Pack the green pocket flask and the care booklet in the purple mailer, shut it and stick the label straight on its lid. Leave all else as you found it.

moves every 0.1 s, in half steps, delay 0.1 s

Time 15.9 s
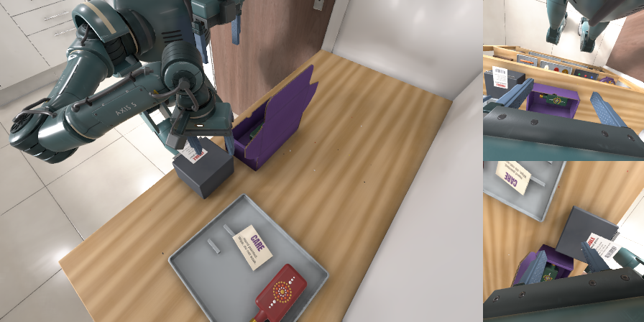C555 R484605322513599499401513505068e407579318 L484581393500600500566500575110e538536446

R527540416487466502500
R538546420487466502500
R546550422486466504500
R549552421484466504500
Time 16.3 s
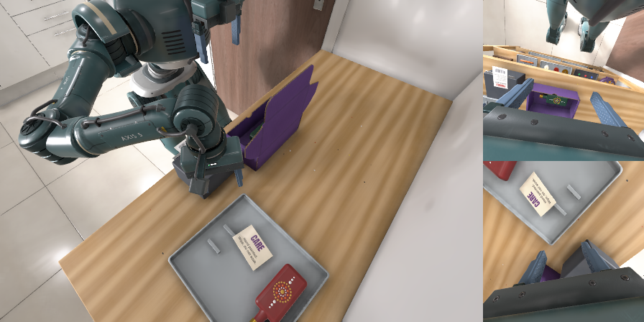C555 R489612306511599494402510481068e411580318 L484581393500600500566500575110e538536446

R549554421484464504500
R548552422486466504500
R546548428487470502500
R542542437489472501500
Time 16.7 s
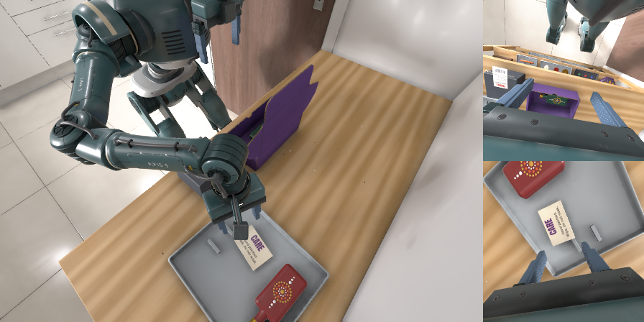C555 R499624288510599487410503457068e422583319 L484581393500600500566500575110e538536446

R530532457491480502500
R520520475494488500500
R512508489496494499500
hold
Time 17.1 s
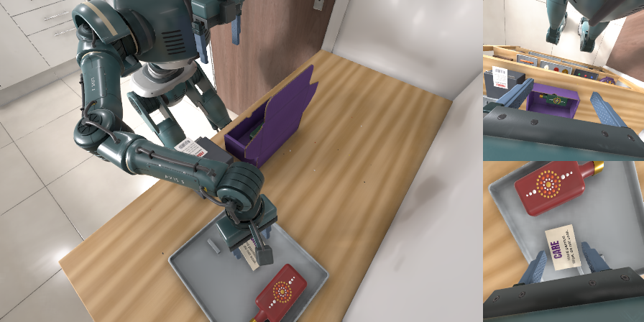C555 R505629279511598483417500445068e432584322 L484581393500600500566500575110e538536446

R502500501
hold
R500502500500500500504
R502504501
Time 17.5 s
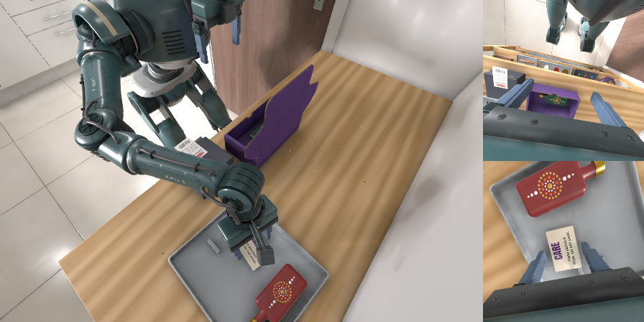C555 R505629279511598482417500445068e432584322 L484581393500600500566500575110e538536446

R501506502
R501508502
R500508500
R500510500
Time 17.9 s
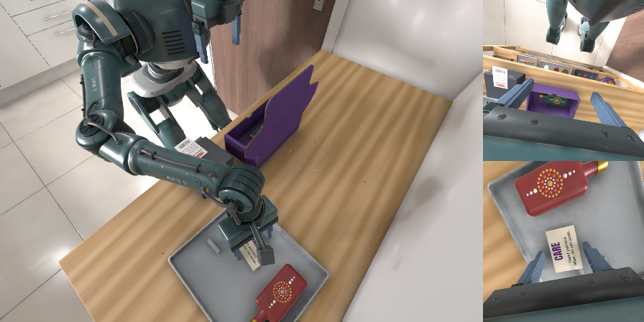C555 R505631280511598483417500445072e432585322 L484581393500600500566500575110e538536446

R500510500
R500510500
R500510500
R500510500
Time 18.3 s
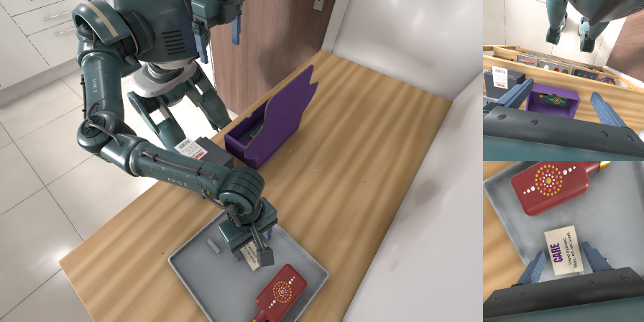C555 R505633280511598482417500445071e432586322 L484581393500600500566500575110e538536446

R500500500
hold
R500500500
hold
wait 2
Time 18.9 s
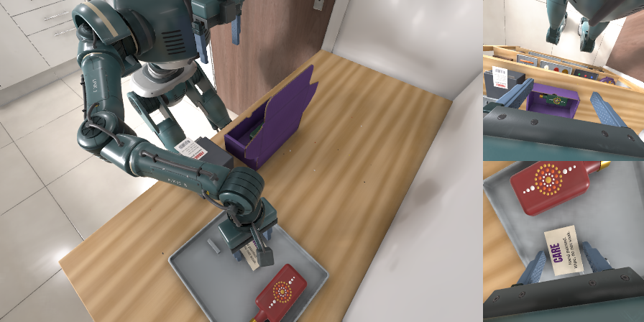C555 R505633280511598483417500445072e432586322 L484581393500600500566500575110e538536446

R500500500500500500479
hold
R498498499
hold
hold
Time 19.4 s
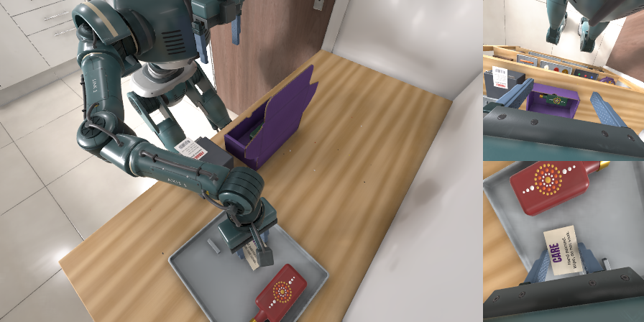C555 R505633280511598483417500445055e431586322 L484581393500600500566500575110e538536446

hold
hold
hold
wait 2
R499494502
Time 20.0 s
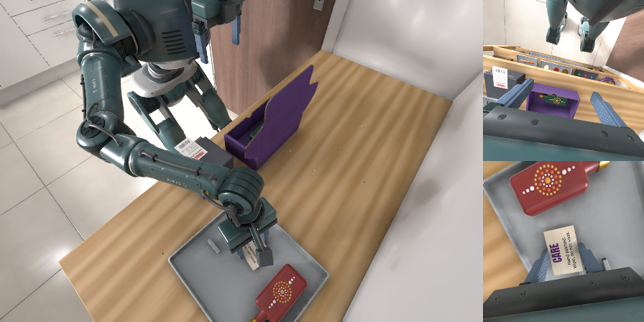C555 R505633280511598483417500445055e431586322 L484581393500600500566500575110e538536446

R499486504
R494470513500502500500
R486458525500506500500
R476448545502512501500
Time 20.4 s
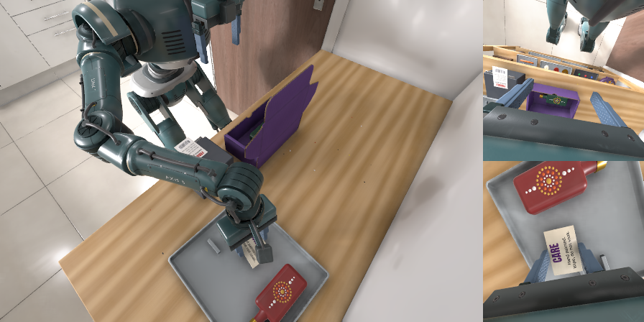C555 R504630281511598482416500445055e430585322 L484581393500600500566500575110e538536446

R467442563502516501500
R459440575502518501500
R456440579504518501500
R458440579504518501500
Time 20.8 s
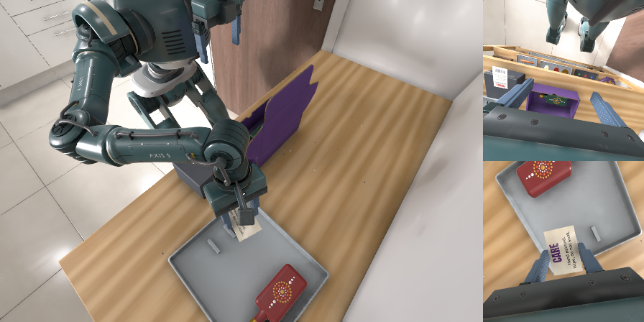C555 R497617294510598481411500455055e421582319 L484581393500600500566500575110e538536446

R457438581504520501500e470466495 Le500500500
R457438581503520503500e470446497
R458440579503520503500e473436500
R466450573504522501500e478436504
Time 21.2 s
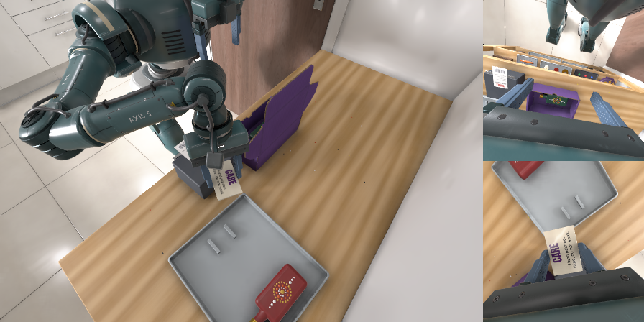C555 R488604311507598482405501468055e413575318 L484581393500600500566500575110e538536446

R475462562502526501500e488444507
R490474549501532502500e504454507
R501486540501536502500e514460508
R509496532499536502500e520460510
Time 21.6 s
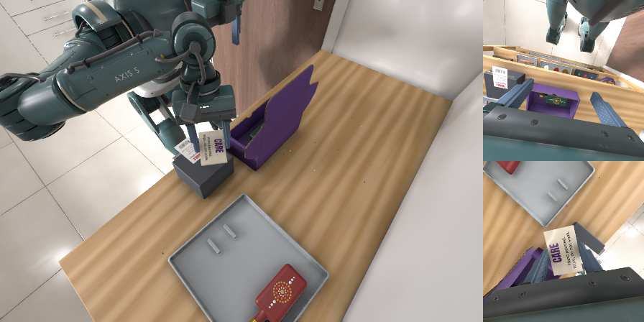C555 R483595325503598482401500487055e411563319 L484581393500600500566500575110e538536446

R511498526498536499500e522466511
R511498526498538499500e523462513
R513500527500538500500e526470512
R513500527499538502500e528480510
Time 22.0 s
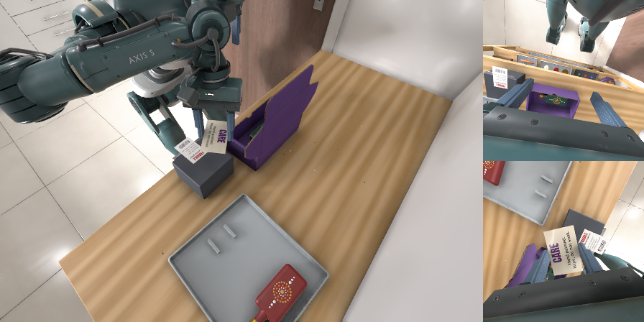C555 R485595331497598481401500515055e415554322 L484581393500600500566500575110e538536446

R511500526499538502500e530484511
R511498526498538501500e527474514
R512498529498538499500e526470516
R516502530498536499500e529478515
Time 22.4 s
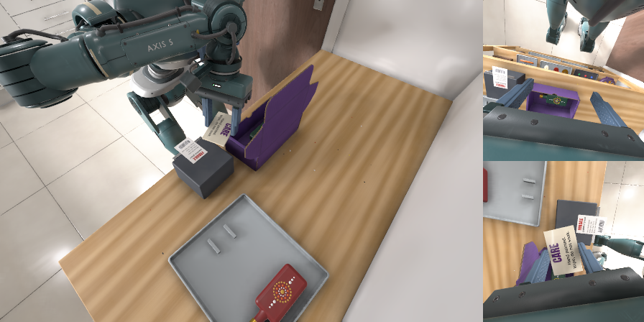C555 R487594337491598482410499543055e422549324 L484581393500600500566500575110e538536446

R521506533500532500500
R534514541500526500500
R547524552500516500500
R560534559500508500500
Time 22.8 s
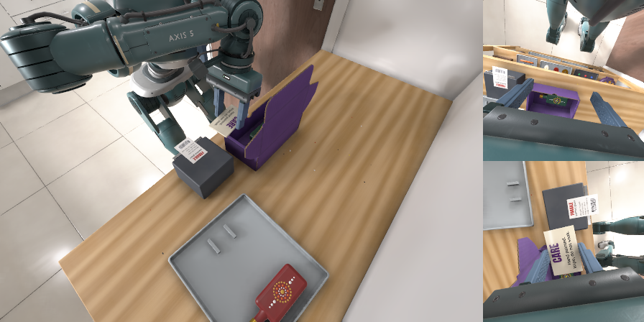C555 R494597346486598484424500565055e434547329 L484581393500600500566500575110e538536446

R568538566e580504538
R572542567
R570542565
R559542549
